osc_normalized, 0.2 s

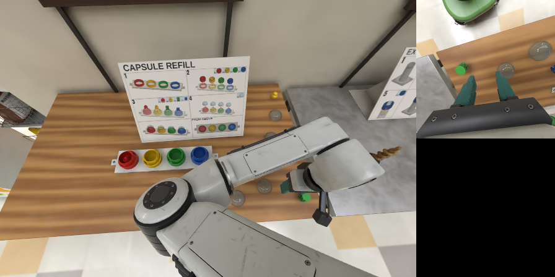R 534 -99 90, 1 0 -100, 28 96 0, 44. Base. Head -15 62. Camera 505 178 607, 45 -12 -88, -26 -97 0

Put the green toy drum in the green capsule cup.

[-0.127, -0.246, -0.039, 0.007, -0.001, 0.021, 0.05, 0.000, 0.000, 0.000, 0.000, 0.000]
